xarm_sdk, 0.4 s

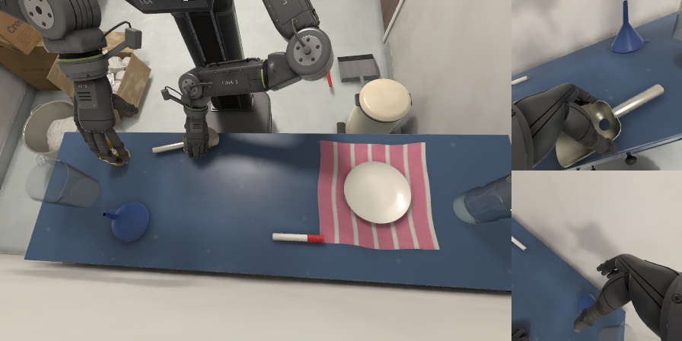R 544 20 337, 0 0 -100, 100 0 0, 81, tips 13 -10 103, 18 89 104, 3 90 105, -11 90 102, -24 88 86. L 417 19 30, -6 -36 -93, -98 -17 13, 75, tips 12 4 104, 17 -81 107, 3 -86 105, -10 -85 102, -24 -85 87. Camera 751 306 750, -32 -11 -94, -5 99 -9
right.set_servo_cartesian([543.5, 19.6, 337.0, -179.9, 0.1, 90.0])
right.set_gripper_position(850)
right.move_thumb(12.5, -10.3, 103.3)
right.move_index(17.8, 89.0, 104.3)
right.move_middle(3.3, 89.6, 105.3)
right.move_ring(-10.6, 89.9, 102.2)
right.move_little(-23.7, 87.8, 85.8)
left.set_servo_cartesian([417.4, 18.7, 29.6, 172.2, -20.0, -77.4])
left.set_gripper_position(791)
left.move_thumb(12.5, 4.1, 104.1)
left.move_index(17.4, -81.3, 106.5)
left.move_middle(3.5, -85.6, 105.1)
left.move_ring(-10.4, -85.4, 101.7)
left.move_little(-23.5, -84.9, 87.3)

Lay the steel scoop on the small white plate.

right.set_servo_cartesian([543.6, 19.5, 337.0, -179.9, 0.0, 90.0])
left.set_gripper_position(774)
left.move_thumb(12.5, 4.1, 105.1)
left.move_index(17.3, -87.3, 104.5)
left.move_middle(3.5, -78.2, 105.1)
left.move_ring(-10.3, -76.2, 101.7)
left.move_little(-23.6, -81.1, 89.6)
